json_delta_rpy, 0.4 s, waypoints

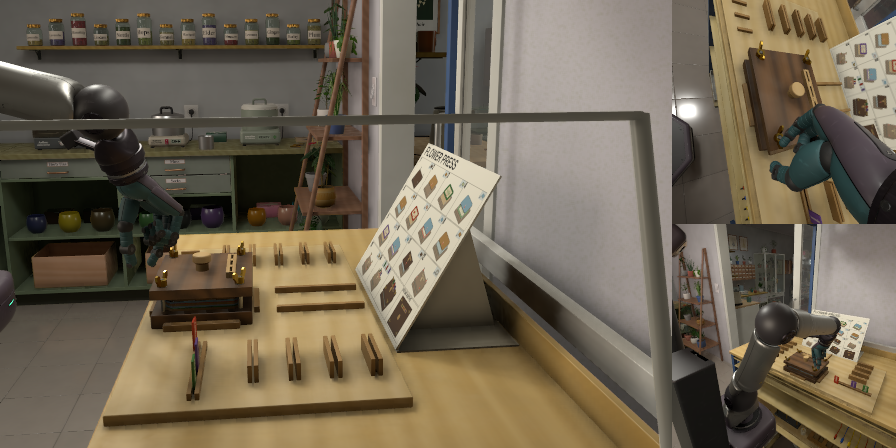R 429 -111 133, -15 -16 -98, 65 72 -22, 12, tips 15 28 124, 15 66 124, 7 43 74, -10 41 66, -21 39 59. Base. Camera 615 -1172 427, 10 97 -23, 99 -11 -1

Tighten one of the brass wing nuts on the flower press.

{"arm": {"position": {"x": 18.2, "y": 17.4, "z": -2.3}, "rotation": {"roll": 6.6, "pitch": -6.1, "yaw": 48.7}, "grip": 0.04, "thumb": {"thumb_x": 0.4, "thumb_y": 7.5, "thumb_z": -1.2}, "index": {"index_x": 0.8, "index_y": -8.0, "index_z": -1.1}, "middle": {"middle_x": 0.0, "middle_y": 0.0, "middle_z": -0.9}, "ring": {"ring_x": 0.0, "ring_y": -0.3, "ring_z": -0.6}, "little": {"little_x": 0.5, "little_y": 0.1, "little_z": -0.5}}}
